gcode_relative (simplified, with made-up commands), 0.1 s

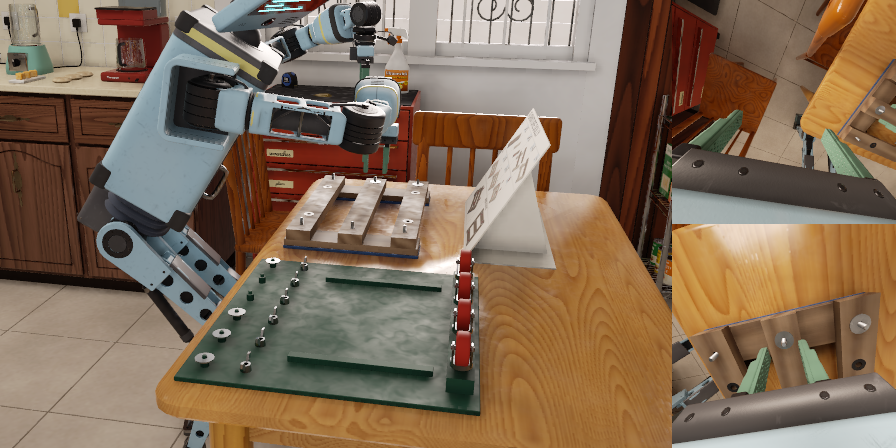R 466 67 846, 0 0 -100, 98 -20 0, 40. L 449 377 1019, 0 0 -100, 0 -100 0, 110. Base. Camera 311 -1791 1338, 3 94 -33, 100 -2 2

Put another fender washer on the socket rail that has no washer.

T1 G91 G1 X-3.9 Y-15.1 Z7.9 A0.0 B0.0 C0.0 S44.2
